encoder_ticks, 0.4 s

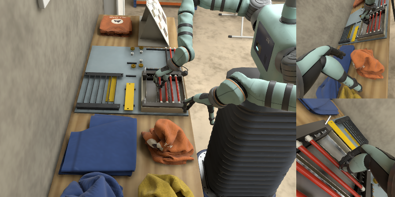R joints 93 40 -109 108 59 -72 132, 489 -78 55, 0 0 -100, 100 -1 0, 0, tips 13 35 105, 20 44 105, 5 43 105. L joints 76 114 -72 127 126 -49 -2, 392 333 261, 0 0 -100, -77 64 0, 81, tips 13 10 103, 18 -89 104, 3 -90 105. Torso joints 264. Base. Camera 600 1022 927, -4 -75 -66, -100 1 5
3109,2505,804,3273,2717,1225,3554,0,13,35,105,20,44,105,5,43,105,2910,3342,1223,3491,3487,1496,2031,81,13,10,103,18,-89,104,3,-90,105,264,0,0,2048

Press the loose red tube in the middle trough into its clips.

3102,2489,790,3254,2701,1241,3560,0,14,43,102,19,41,104,5,40,104,2912,3339,1225,3487,3489,1492,2032,81,13,10,103,18,-89,104,3,-90,105,263,0,0,2048
